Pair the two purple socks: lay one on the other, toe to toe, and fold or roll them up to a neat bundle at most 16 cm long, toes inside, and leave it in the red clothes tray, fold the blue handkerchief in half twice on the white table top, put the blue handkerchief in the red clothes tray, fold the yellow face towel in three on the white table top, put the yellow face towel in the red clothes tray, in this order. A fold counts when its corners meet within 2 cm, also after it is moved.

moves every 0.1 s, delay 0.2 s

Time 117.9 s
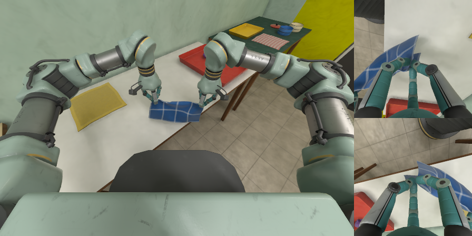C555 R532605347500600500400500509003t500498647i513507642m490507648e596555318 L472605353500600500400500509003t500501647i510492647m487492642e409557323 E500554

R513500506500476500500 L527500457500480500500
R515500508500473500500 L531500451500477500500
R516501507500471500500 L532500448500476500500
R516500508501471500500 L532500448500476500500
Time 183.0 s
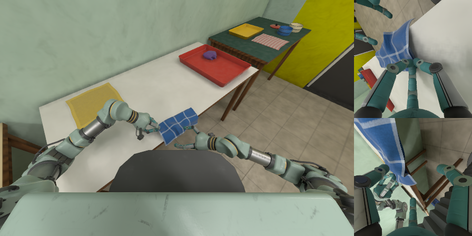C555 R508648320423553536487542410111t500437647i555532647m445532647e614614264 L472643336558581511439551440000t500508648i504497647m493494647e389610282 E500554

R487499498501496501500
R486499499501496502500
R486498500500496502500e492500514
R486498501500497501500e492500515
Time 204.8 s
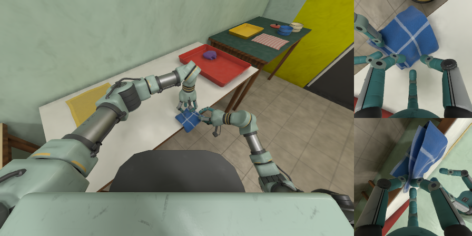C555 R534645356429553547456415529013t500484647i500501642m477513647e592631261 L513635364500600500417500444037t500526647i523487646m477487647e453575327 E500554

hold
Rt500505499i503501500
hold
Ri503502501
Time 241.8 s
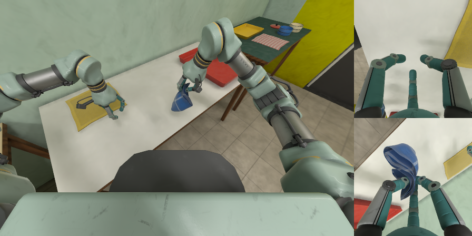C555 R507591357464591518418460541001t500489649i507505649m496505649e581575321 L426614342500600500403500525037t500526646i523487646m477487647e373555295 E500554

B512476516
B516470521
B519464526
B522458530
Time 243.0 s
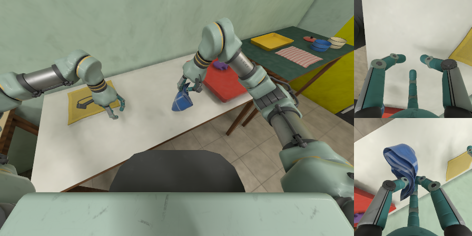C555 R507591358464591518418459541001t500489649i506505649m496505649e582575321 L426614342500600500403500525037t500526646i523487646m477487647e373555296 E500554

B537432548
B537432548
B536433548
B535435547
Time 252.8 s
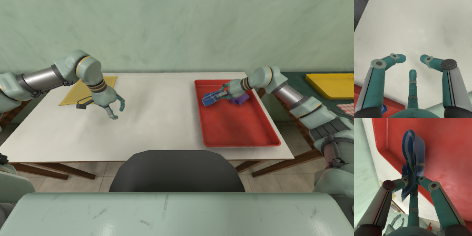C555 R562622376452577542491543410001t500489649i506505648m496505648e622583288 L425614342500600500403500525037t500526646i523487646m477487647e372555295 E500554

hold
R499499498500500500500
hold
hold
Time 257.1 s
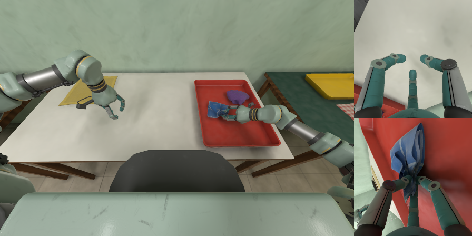C555 R570641357445567550512566425001t500489649i506505648m496506648e632589264 L425614342500600500403500525037t500526646i523487646m477487647e372555296 E500554

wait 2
Rt500511494i489492492m511491492
Rt500498497i502500496m497499496
Rt500483498i517508498m481508498
R500498499t500478499i522511499m476511499
Rt500480500i521511501m478511501
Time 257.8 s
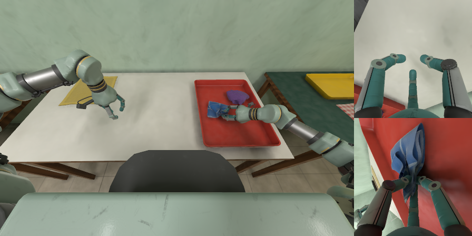C555 R570642357445567550512566425003t500488647i507505647m494505647e632589265 L425614342500600500403500525037t500526646i523487646m477487647e372555296 E500554

Rt500490500i515509501m488507501
Rt500497500i512509501m495503500
Ri511509501
R501502499499500500500i511510502
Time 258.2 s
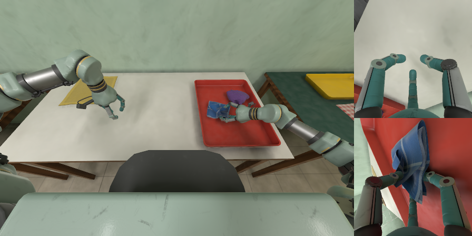C555 R570641358445567551512566426046t500466647i524511645m472516647e632588265 L426614342500600500403500525037t500526646i523487646m477487647e373555296 E500554

R501502498i511510502
R501501498i511511502
R501501498i512511503
R502500497i512512503
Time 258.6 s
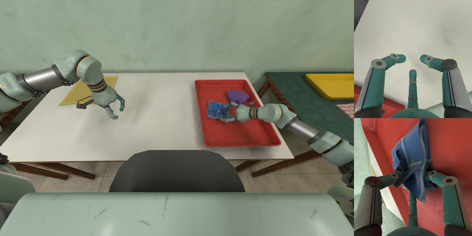C555 R570640358446567550512566425048t500466647i526513645m471517647e632588265 L426614342500600500403500525037t500526646i523487646m477487647e373555296 E500554

R502500497
R503499496i511512503
R504499494i511512503
R506499492i510512502
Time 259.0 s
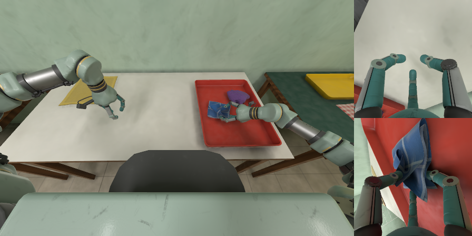C555 R570640358445567550512566425050t500466647i528514646m471517647e632588265 L426614342500600500403500525037t500526646i523487646m477487647e373555296 E500554

R508498490i509512502
R510497488
R512496487
R513495485i506509501
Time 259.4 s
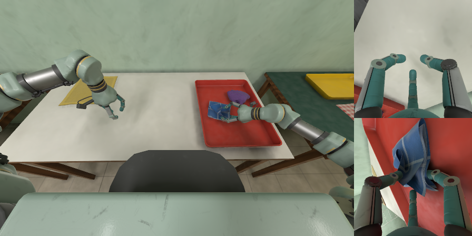C555 R572639356445567550512566426053t500466647i531518647m471517647e634586262 L426614342500600500403500525037t500526646i523487646m477487647e373555296 E500554

R513494484i504507501
R513490484i502505501
R513486484i500501500
R512480486i498497500
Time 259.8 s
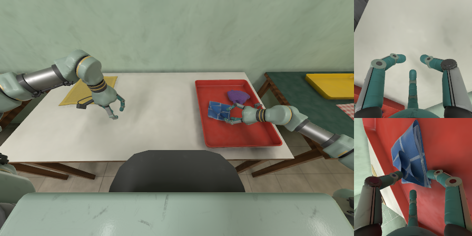C555 R576637351445567550512565425057t500466647i535524648m471517647e636582258 L425614342500600500403500525037t500526646i523487646m477487647e372555296 E500554

R509476488i495493499
R506475492i494493499
R503476495i495494499
R502481497i497497499
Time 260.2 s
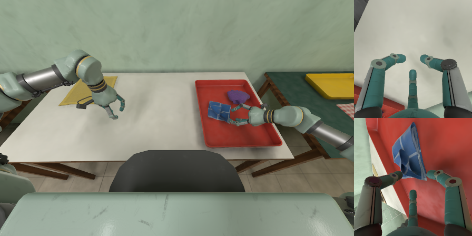C555 R579633347445567550512565425056t500466647i534522648m471517647e639577255 L425614342500600500403500525037t500526646i523487646m477487647e372555296 E500554

hold
hold
hold
hold
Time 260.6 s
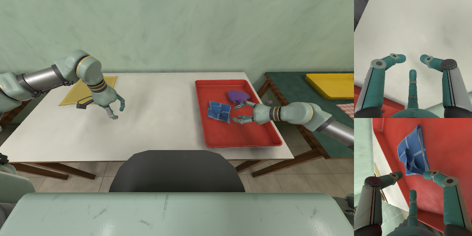C555 R580626346445567550512565425051t500466647i529517647m471517647e640572253 L425614342500600500403500525037t500526646i523487646m477487647e372555296 E500554

R497499507497500502500t500492500i507504500m493504500
R494500514493501504500t500484500i515508500m486508500
R491500522490501507500t500484500i515508500m486508500
R490501524488501508500
R490500525487501508500
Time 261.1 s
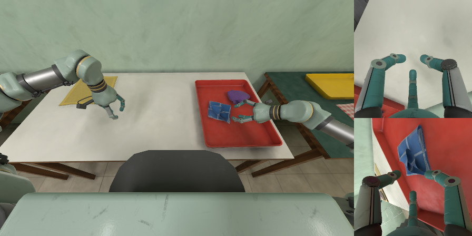C555 R580626348444568548510563423064t500459647i534520647m466520647e639574255 L425614342500600500403500525037t500526646i523487646m477487647e372555296 E500554

R490500525487500508500
R489500525487501508500
R489500525488501508500
R490500525488501507500
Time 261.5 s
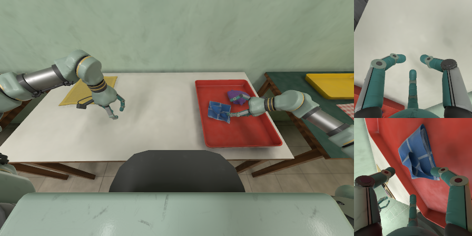C555 R576627357437568538504551414085t500449647i544525647m456525647e633582268 L425614342500600500403500525037t500526646i523487646m477487647e372555296 E500554

R491500523489501506500
R493499515492500504500
hold
R499498501499500501500
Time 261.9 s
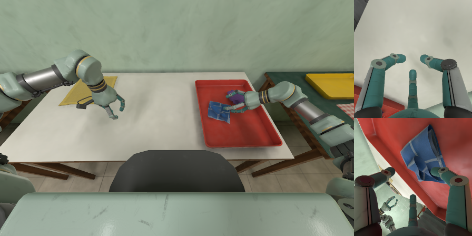C555 R573628365432567529499539408086t500449647i544525647m456525647e627585279 L425614342500600500403500525037t500526646i523487646m477487647e372555295 E500554

hold
hold
R500499499
R497501501
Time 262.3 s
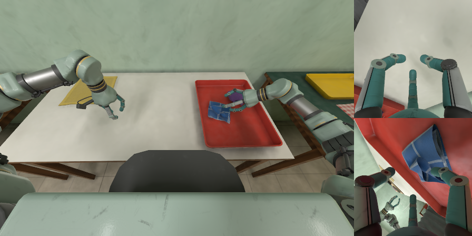C555 R573627366431567528499537407086t500449647i544525647m456525647e626585280 L425614342500600500403500525037t500526646i523487646m477487647e372555295 E500554

R493506503
R488509506
R486511507
R484510508
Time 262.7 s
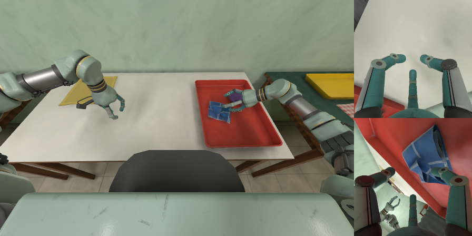C555 R572629367431567528498537407086t500449647i544525647m456525647e626585280 L425614342500600500403500525037t500526646i523487646m477487647e372555295 E500554

R484508507
R483506506
R484503504
R484501503
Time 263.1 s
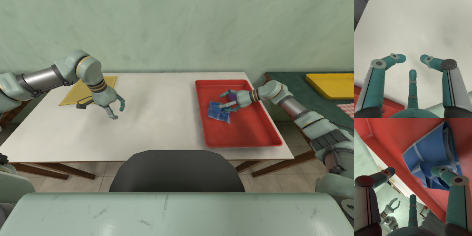C555 R567632370431567528498537407086t500449647i544525647m456525647e622588284 L425614342500600500403500525037t500526646i523487646m477487647e372555295 E500554

R484499502
R485498501
R485496499
R485494497
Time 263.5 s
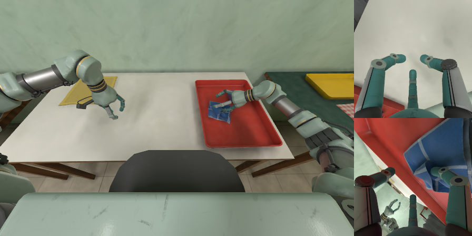C555 R561633371431567528499537407086t500449647i544525647m456525647e620590286 L426614342500600500403500525037t500526646i523487646m477487647e372555295 E500554

R484492494
R484491493
R484490491
R484491489
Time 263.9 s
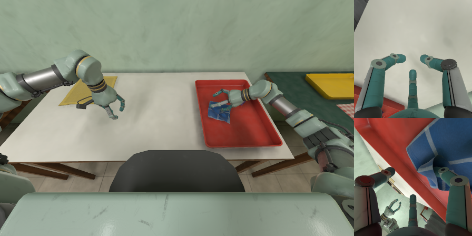C555 R557632370431567528499537407086t500449647i544525647m456525647e619590287 L425614342500600500403500525037t500526646i523487646m477487647e372555295 E500554

R483492487
R482494486
R481495485
R482497485
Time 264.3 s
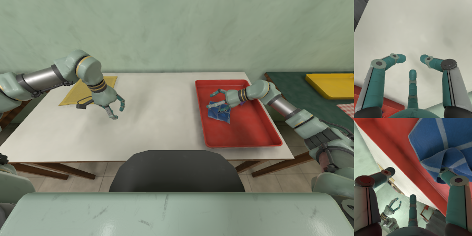C555 R551629367431567528498537407086t500449647i544525647m456525647e620590286 L425614342500600500403500525037t500526646i523487646m477487647e372555295 E500554

R482498485
R482500485
R482500485
R485500488
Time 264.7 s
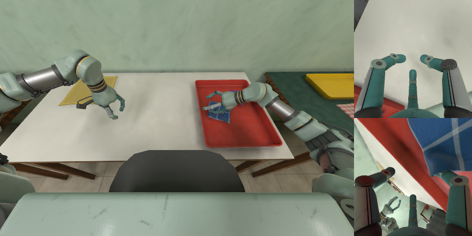C555 R545628363431567528498537407086t500449647i544525647m456525647e620590285 L425614342500600500403500525037t500526646i523487646m477487647e372555295 E500554

R491499492
hold
hold
hold
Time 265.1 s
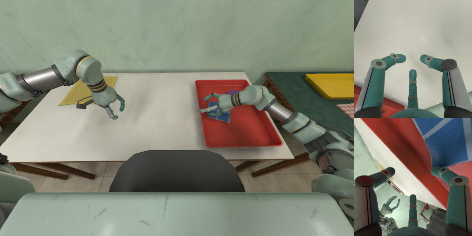C555 R541629360431567528498537407086t500449647i544525647m456525647e620592284 L426614342500600500403500525037t500526646i523487646m477487647e373555295 E500554

R502489499497504498500t500501500i499499500m501499500
R505479498494509496500t500510500i491495500m509495500
R510470497490516493500t500512500i490494500m510494500
R515470494488520492500t500512500i490494500m510494500
R518475491486523490500t500502500i498499500m502499500
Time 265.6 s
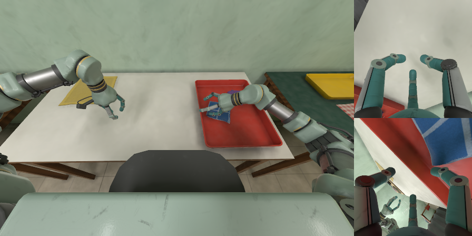C555 R541627359433569528496535406082t500451647i542524647m458524647e621590285 L425614342500600500403500525037t500526646i523487646m477487647e372555295 E500554

R521483487485524490500t500505499i493496499m506496499
R523491485484524490500t500505500i496498500m503498500
R524496484484524490500t500504499i497498499m503498499
R524499483484524490500t500507498i493496498m507496498
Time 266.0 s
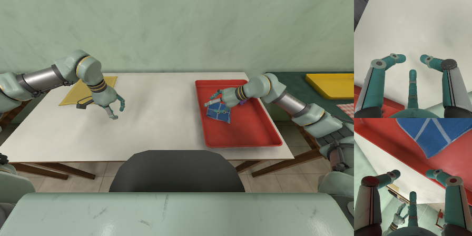C555 R548619357450581532473520406059t500462647i533519647m467519646e624581286 L426614342500600500403500525037t500526646i523487646m477487647e372555295 E500554

R524500483484524489500t500502500i498499500m502499500
R524500483485524489500t500504499i495497499m505497499
R524500483485524489500t500498501i502501501m498501501
R524500483485524490500
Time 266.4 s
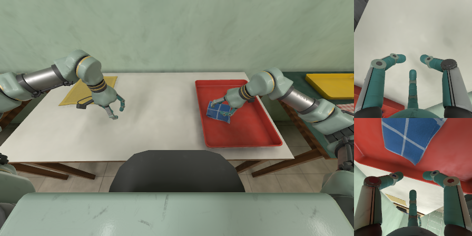C555 R555619352466590528452509413048t500468645i528516645m472516645e625577286 L425614342500600500403500525037t500526646i523487646m477487647e372555295 E500554

R525500483484524490500
R525500484484524490500
R525501484484523489500
R523501485485522490500
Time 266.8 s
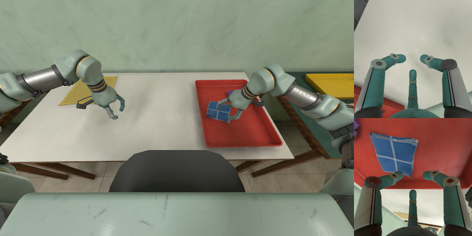C555 R564619346483597519431502428051t500467646i529516646m471517646e626573288 L426614342500600500403500525037t500526646i523487646m477487647e372555295 E500554

R521501486487520491500
R514500490491514494500
hold
hold
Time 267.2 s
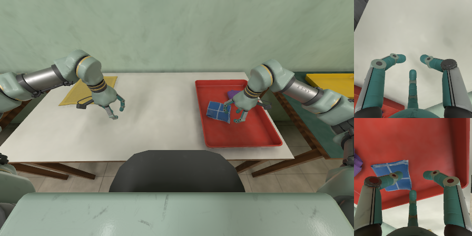C555 R572620341497600504415499448051t500467646i529517646m471517646e625569290 L426614342500600500403500525037t500526646i523487646m477487647e372555295 E500554

hold
hold
B500502500
R500498499500500500500 B500506500
B500513500
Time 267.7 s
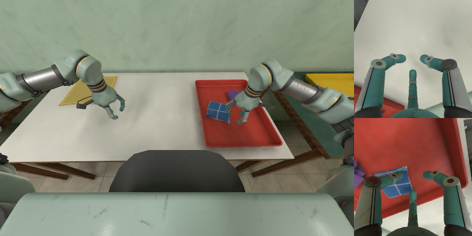C555 R574620340500600500412500453051t500467646i529517646m471517646e625569291 L426614342500600500403500525037t500526646i523487646m477487647e372555295 E500554

B500521500
R497498499 B501528500
B501535500
B501542501
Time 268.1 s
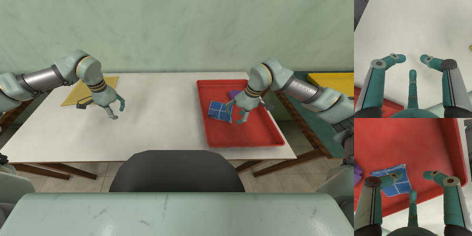C555 R573620340499600500412499453051t500467646i529517646m471517646e622568291 L425614342499600500403499525037t500526646i523487646m477487647e369555295 E500554

B501548501
B501553500
B501558500
B501562500
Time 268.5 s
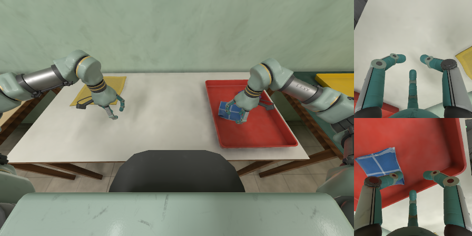C555 R574620340500600500412500453051t500467646i529517646m471517646e621568291 L425614342500600500403500525037t500526646i523487646m477487647e369555295 E500554

B501566501
B501570501
B501573501
B501574500
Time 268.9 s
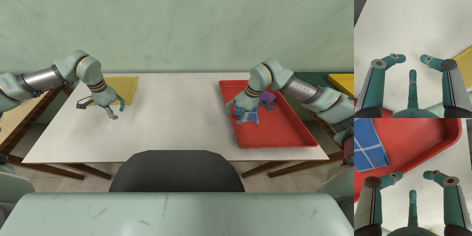C555 R574620340499600500412500453051t500467646i529517646m471517646e620569291 L425614342500600500403500525037t500526646i523487646m477487647e368555295 E500554

B501575500
B502576500
B502576501
B501575501
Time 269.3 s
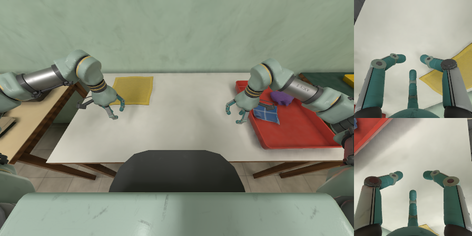C555 R574620340500600500412500453051t500467646i529517646m471517646e625569291 L426614342500600500403500525037t500526646i523487646m477487647e373555295 E500554

B501573501
B501571500
B501567500
B501564500
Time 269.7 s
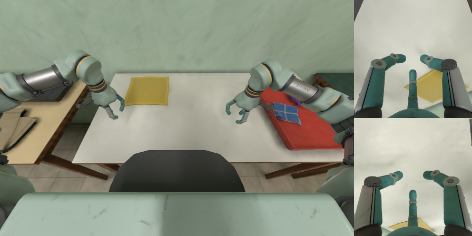C555 R574620340500600500412500453051t500467646i529517646m471517646e622568291 L426614342500600500403500525037t500526646i523487646m477487647e369555296 E500554

B501559501
B501554501
B501548500
B501543500
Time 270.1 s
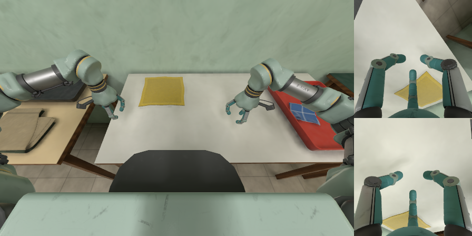C555 R574620340500600500412500453051t500467646i529517646m471517646e625568291 L426614342500600500403500525037t500526646i523487646m477487647e373555295 E500554

B501537500
B500530500
B500522500
B500515500
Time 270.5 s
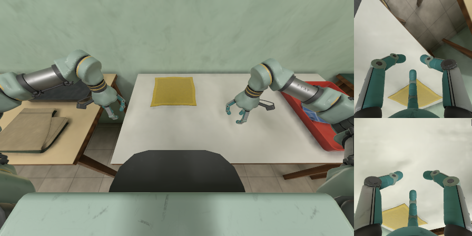C555 R574620340500600500412500453051t500467646i529517646m471517646e626569291 L426614342500600500403500525037t500526646i523487646m477487647e373555295 E500554

B501508500
hold
hold
hold
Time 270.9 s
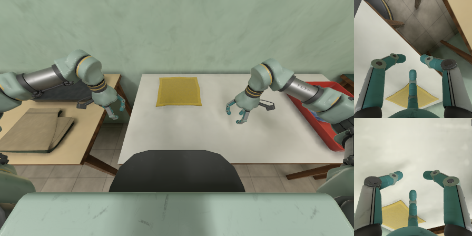C555 R575620340500600500412500453051t500467646i529517646m471517646e626569291 L426614342500600500403500525037t500526646i523487646m477487647e373555296 E500554

hold
hold
hold
hold
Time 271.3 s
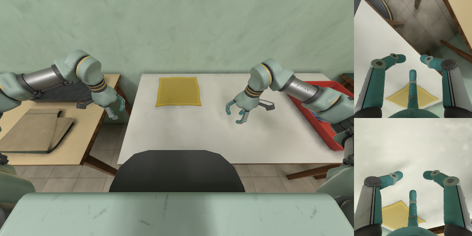C555 R574620340500600500412500453051t500467646i529517646m471517646e624568291 L425614342500600500403500525037t500526646i523487646m477487647e372555295 E500554

hold
R500499500 L501499500t500501500i501499500m499500500
R496500507501502500500 L506501507501499500500t500508500i506496500m493496500
R490502516502504500500 L512504516502498500500
R482505530503507501500 L521509530504496500500
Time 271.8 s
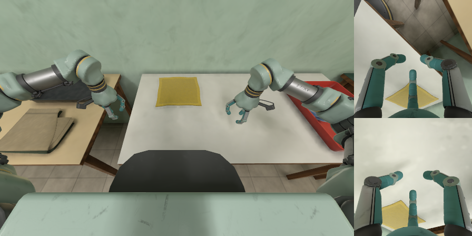C555 R574620340500600500412500453051t500467646i529517646m471517646e624569291 L426614342500600500403500525038t500527646i524487646m477487647e373555296 E500554

R476508542504510501500 L529513541505495499500
R472510550506512501500 L534516548505493499500m499500500
R470511553506513501500 L537517552506493499500
R469510554507513501500 L537517552506493499500
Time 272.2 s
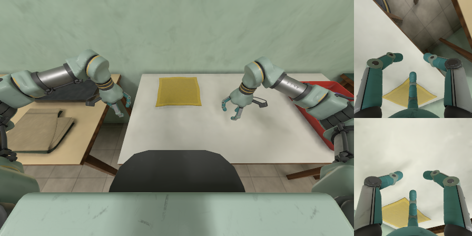C555 R569622348499600503409500459051t500467646i529517646m471517646e619570297 L431617350500600503402499522052t500534647i529483646m471483647e378557302 E500554

R469510554506512502500e456507532 L538517552507493499500
R469510554507512502500e454503532 L537516552507493499500
R469510554507512501500e452498531 L537517553507493499500
R469511554507513501500e448498530 L537517553507493499500
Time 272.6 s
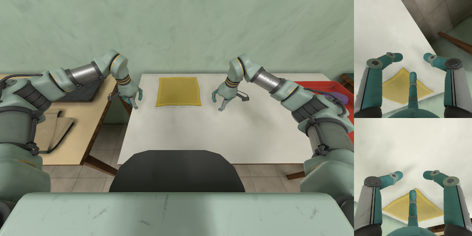C555 R560626366499600509404501473051t500467646i529517646m471517646e606574307 L443623367501600509401499514052t500534647i529483646m470483647e392562313 E500554

R469512554507513501500e444498528 L537518553507493499500
R470514553506512501500e439498526 L537519551506493499500
R471515551506511501500e433500524 L535520549506494500500
R475516543505509501500 L530519541505495500500
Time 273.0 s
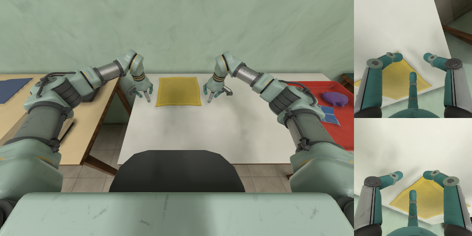C555 R549631387499599517401501489051t500467646i529517646m471517646e586573319 L457630387501599517400500505052t500534647i529483646m470483647e415568323 E500554

R480514533504506501500 L523516532504497500500
R488509519503504500500 L514510518503498500500
R494504508
hold
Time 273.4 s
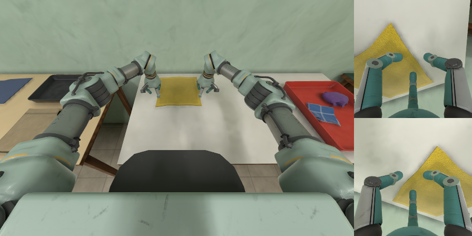C555 R541635400500598521400500498051t500467646i529517646m471517646e572573323 L466635400500598521400500500052t500534647i529483646m470483647e430570326 E500554

R500498499
hold
hold
hold
